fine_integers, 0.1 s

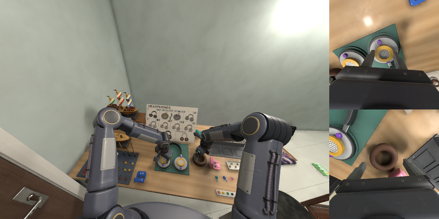R 488 -197 69, 0 0 -100, 70 -71 0, 110. L 433 63 57, 0 0 -100, 46 89 0, 54. Base. Camera 59 10 808, 77 10 -63, 12 -99 0
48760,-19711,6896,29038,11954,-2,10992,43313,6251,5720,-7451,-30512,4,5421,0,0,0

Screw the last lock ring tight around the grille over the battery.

48750,-19725,6899,29040,11955,2,10992,43305,6312,5650,-7463,-30499,-7,6921,-11,0,0
